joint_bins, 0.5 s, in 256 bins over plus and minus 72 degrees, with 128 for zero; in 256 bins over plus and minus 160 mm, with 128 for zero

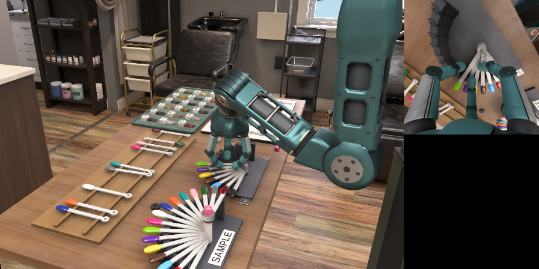R joints 23 -12 129 -39 -87 -130, 292 -183 951, 4 -13 -99, -14 98 -13, 28, tips 0 -23 153, 19 11 152, -19 11 152. Torso joints 790. Base. Camera 208 641 1401, 16 -90 -42, -98 -18 0

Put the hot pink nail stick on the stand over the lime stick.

127 155 111 126 112 129 67 128 128 128 127 127 128 129 128 128 128 128 128 128
